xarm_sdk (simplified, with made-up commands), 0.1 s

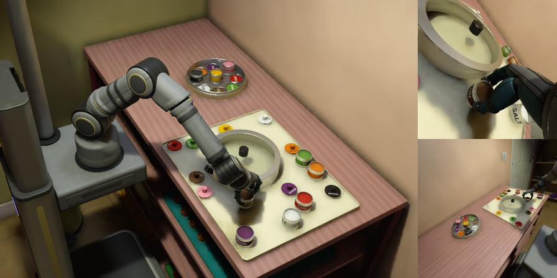R 380 -342 40, 0 1 -100, 97 24 0, 43, tips 13 11 105, 18 66 105, 3 67 105. Base. Camera -244 -1098 1141, 40 62 -67, 86 -50 5
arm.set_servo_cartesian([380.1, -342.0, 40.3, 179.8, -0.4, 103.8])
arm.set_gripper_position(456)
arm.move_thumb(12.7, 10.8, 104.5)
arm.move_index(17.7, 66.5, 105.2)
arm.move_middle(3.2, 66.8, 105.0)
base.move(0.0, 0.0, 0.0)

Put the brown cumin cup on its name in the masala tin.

arm.set_servo_cartesian([379.7, -342.2, 42.0, 179.8, -0.3, 103.8])
arm.set_gripper_position(283)
arm.move_thumb(18.7, 59.8, 81.5)
arm.move_index(16.7, 34.5, 94.2)
arm.move_middle(4.2, 48.8, 99.0)
base.move(0.2, 0.2, 0.0)
